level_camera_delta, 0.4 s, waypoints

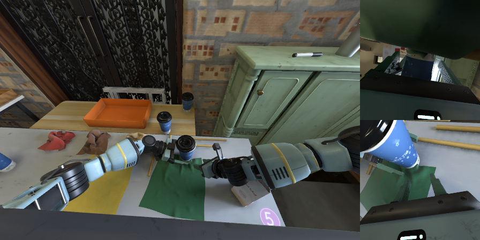R 102 579 270, -43 76 49, 85 16 49, 50. L 31 592 330, 93 37 -6, 6 0 100, 100. Base. Head 3 45. Camera 630, 0 71 71, 100 0 0

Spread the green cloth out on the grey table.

R504499507497471487496 L501501498 B500500500
